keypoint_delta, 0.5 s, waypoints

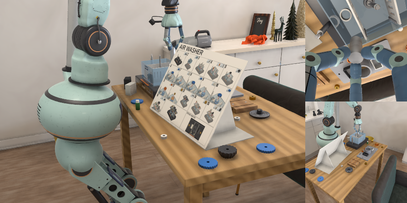R 80 275 1518, 1 100 0, 61 -1 79, 19, tips 0 -18 146, 15 8 146, -16 8 146. Base. Camera 496, -1 34 94, 100 4 0

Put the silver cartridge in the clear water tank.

R463566478508500509491501486t500507497i493496496m507495496
